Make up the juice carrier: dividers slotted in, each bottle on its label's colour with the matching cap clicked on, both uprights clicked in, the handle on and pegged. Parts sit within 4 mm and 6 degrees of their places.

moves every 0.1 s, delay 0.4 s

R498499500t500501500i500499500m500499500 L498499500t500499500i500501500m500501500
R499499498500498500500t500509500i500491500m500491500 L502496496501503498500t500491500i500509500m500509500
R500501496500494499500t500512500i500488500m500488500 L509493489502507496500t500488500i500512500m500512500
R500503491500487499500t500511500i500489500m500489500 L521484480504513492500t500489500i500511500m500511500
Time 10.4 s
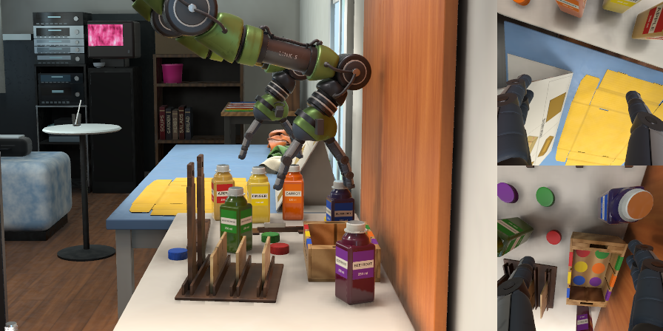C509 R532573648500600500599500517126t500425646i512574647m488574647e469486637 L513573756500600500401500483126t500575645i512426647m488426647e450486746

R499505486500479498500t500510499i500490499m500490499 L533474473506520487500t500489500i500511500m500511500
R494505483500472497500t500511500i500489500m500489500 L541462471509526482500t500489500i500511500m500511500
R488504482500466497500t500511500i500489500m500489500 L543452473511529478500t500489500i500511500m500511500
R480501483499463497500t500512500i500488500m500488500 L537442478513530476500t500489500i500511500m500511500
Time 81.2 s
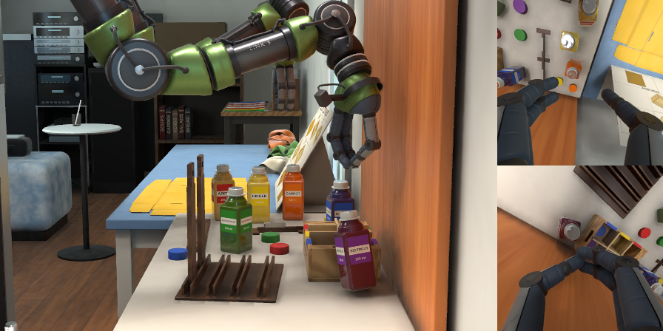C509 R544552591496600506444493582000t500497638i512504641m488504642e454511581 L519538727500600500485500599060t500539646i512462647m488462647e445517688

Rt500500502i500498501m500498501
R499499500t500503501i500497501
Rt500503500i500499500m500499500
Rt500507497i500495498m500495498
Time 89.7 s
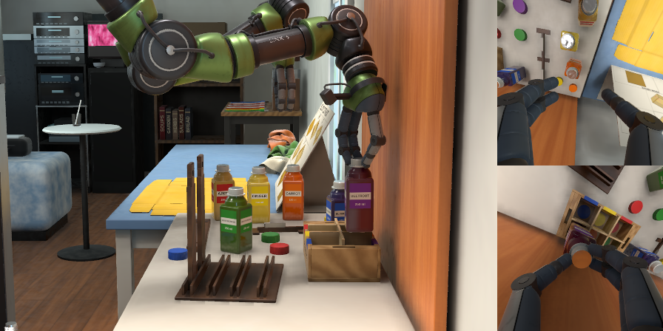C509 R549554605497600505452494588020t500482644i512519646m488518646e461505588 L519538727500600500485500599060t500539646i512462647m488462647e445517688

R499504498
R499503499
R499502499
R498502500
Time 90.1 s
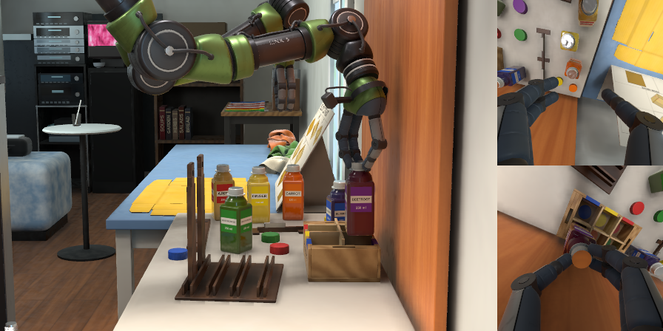C509 R549556604496600506451493587020t500482644i512519646m488518646e461505588 L519538726500600500485500599060t500539646i512462647m488462647e445517688

R496502502
R495502502
R496503502
R497503501
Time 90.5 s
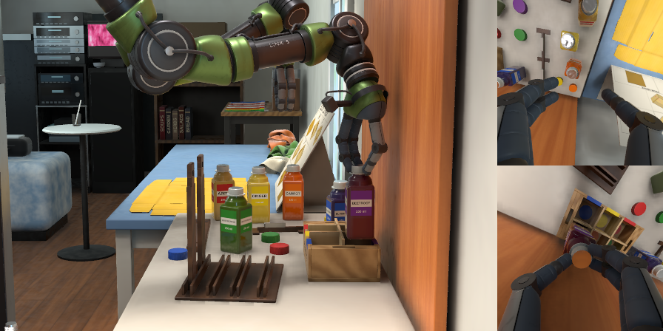C509 R549558604497600506451493587020t500482644i512519646m488518646e460505588 L519538727500600500485500599060t500539646i512462647m488462647e445517688

R498505501
R498505500
R499506499
R500506498t500518493i500480492m500481492
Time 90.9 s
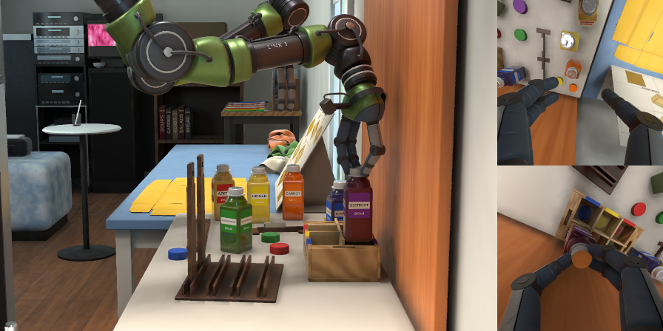C509 R548559605497600506450493587020t500482644i512519646m488518646e460506588 L519538727500600500485500599060t500539646i512462647m488462647e445517688

R500506497
R500505498
R499505498
R499505499
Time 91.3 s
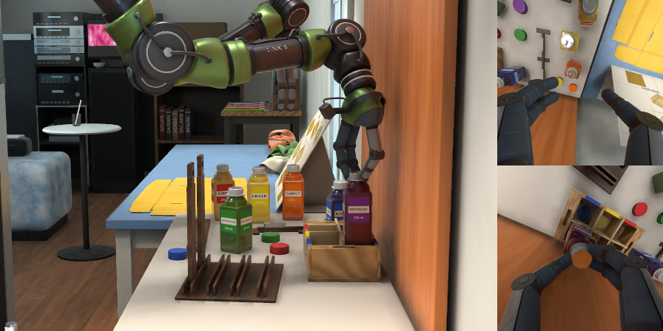C509 R548561605496600506451493587020t500482644i512519646m488518646e460506588 L519538727500600500485500599060t500539646i512462647m488462647e445517688

R499505499
R499505499
R499505499
R499506499
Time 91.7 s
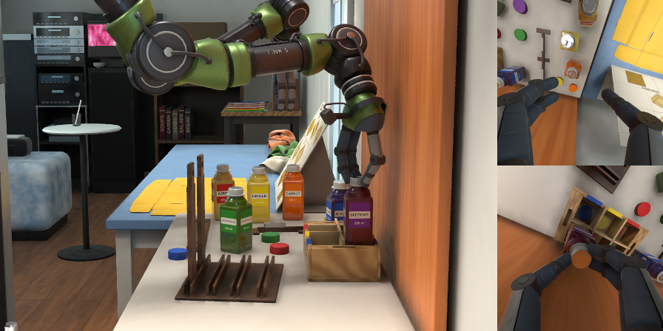C509 R549563605496600506450493587020t500481644i512518646m488518646e460506588 L519538727500600500485500599060t500539646i512462647m488462647e445517688

R499506499
R499506499
R499505499
R498505499
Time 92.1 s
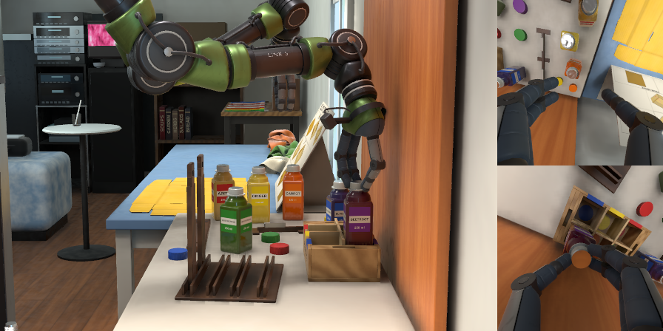C509 R549566605496600506451493587020t500481644i512518646m488518646e460506588 L519538727500600500485500599060t500539646i512462647m488462647e445517688

R498505499
R498506499
R499506499
R499506499
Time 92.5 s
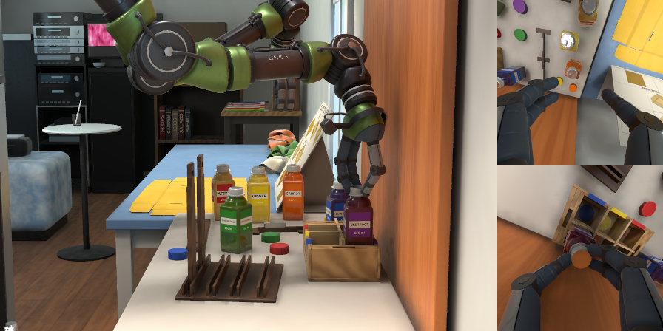C509 R549568605496600506451493587020t500481644i512518646m488518646e460506588 L519538727500600500485500599060t500539646i512462647m488462647e445517688

R499505499
R499505499
R499505500
R499506500
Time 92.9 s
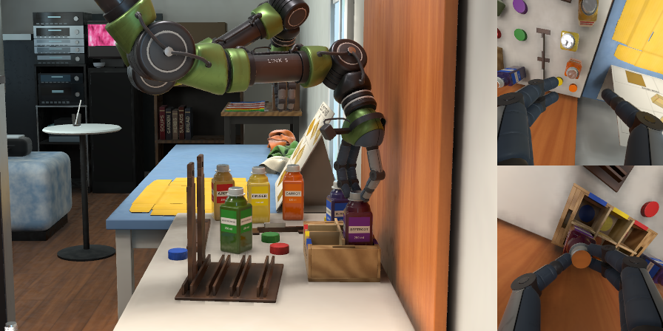C509 R549570605496600506451493587020t500481644i512518646m488518646e460505588 L519538727500600500485500599060t500539646i512462647m488462647e445517688

R498506499
R498504499
R499502499
hold
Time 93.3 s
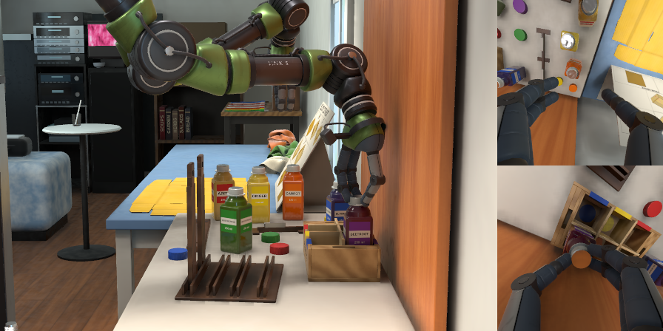C509 R549572605496600506450493587020t500481644i512518646m488518646e461505588 L519538727500600500485500599060t500539646i512462647m488462647e445517688

hold
hold
Rt500514495i500485494m500486494 L494501492500504500500t500496500i500504500m500504500
R499500499t500505498i500495498m500495498 L488504482501509499500t500495500i500505500m500505500
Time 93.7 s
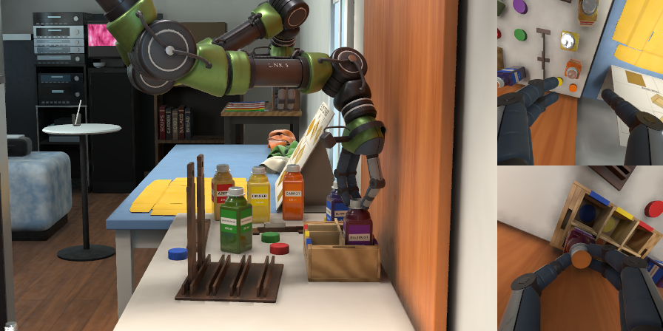C509 R549573605497600506451493587020t500481644i512518646m488518646e461505588 L519538727500600500485500599060t500539646i512462647m488462647e445517688

Rt500499500i500501500m500501500 L477510464501518499500t500495500i500505500m500505500
R498498499t500498500i500502500m500502500 L469514448502525498500t500499500i500501500m500501500
R498489499t500497500i500503500m500503500 L464517432503532497500t500492498i500506499m500506499
R498480498500501500500 L463518423504536496500t500498500i500502500m500502500
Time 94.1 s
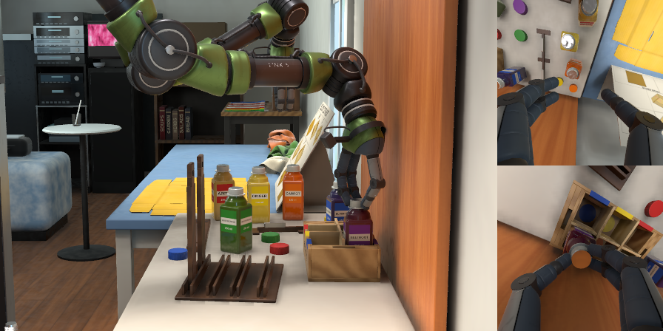C509 R549573605497600506451493587020t500481644i512518646m488518646e461505588 L518539725500600500488500599055t500536646i512465647m488465647e443518688

R498476496498504499500t500498500i500502500m500502500 L465518416504538495500t500493499i500505499m500505499
R496479491496508498500t500499500i500502500m500502500 L468517413503538496500t500501501i500500501m500500501
R491484477496511498500t500499501i500502500 L473515411500538498500
R486488460498512499500t500499501 L476513410499538501500
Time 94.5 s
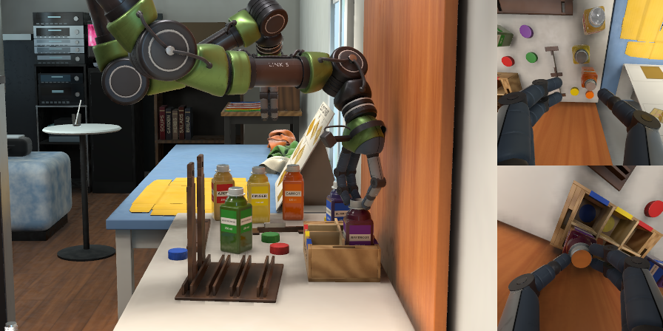C509 R549571605497600506451493587027t500478644i512521646m488521646e460505588 L509544707503600503518497598044t500531645i512469646m488469646e425523680

R479494441500512501500t500499501m500501500 L478514410497538505500
R474500427502511502500t500499500 L478519412497538509500t500501500
R473507418504512502500t500499500 L480528419497536510500
R474511416505512501500 L482536431497533510500
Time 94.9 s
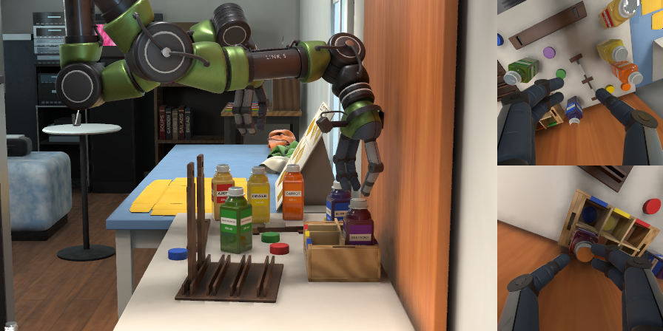C509 R547566600499600503459497591030t500476645i512524647m488523646e458507586 L500549681507600503555493583045t500531646i512469647m488469647e407525679

R478511421504513500500 L487536450496526508500
R482508431502512500500 L492531469496518505500
R487504448499510500500 L496520484497510503500
R491501465
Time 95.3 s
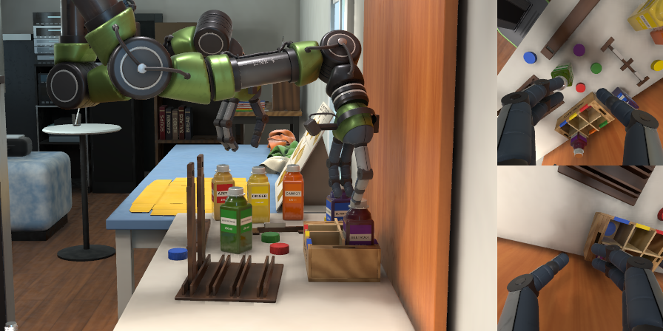C509 R540567576498600506471493595031t500475645i512524647m488524646e451513576 L494556655499600500583501556046t500532646i512469647m488469647e405524681

R494499481498504500500 L499504498
R497499491 L499501500
hold
hold
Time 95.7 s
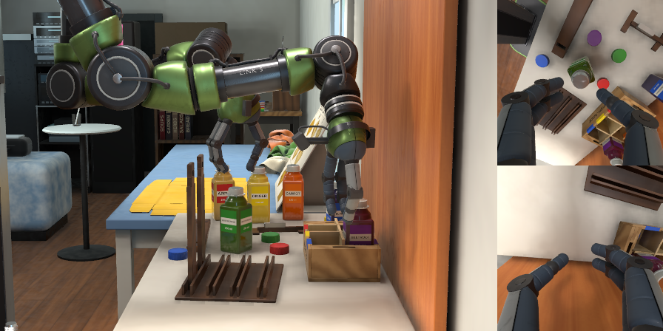C509 R535569558498600508482492598032t500475645i512524647m488524646e446516569 L492564647494600498590506542046t500532646i512469647m488469647e405524681

hold
hold
hold
hold
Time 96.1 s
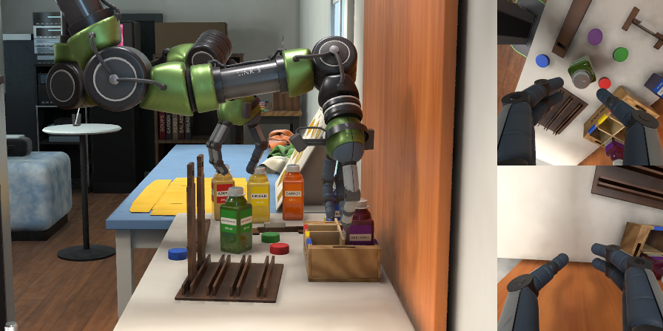C509 R535569556499600507483493598032t500475645i512524647m488524646e446516569 L492564647494600498591507542046t500532646i512469647m488469647e405524681

R499499501 L499500501
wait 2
R499499501 L499507501499500500500
L500514501
L500520501
L500522500
L499521500
L499519500
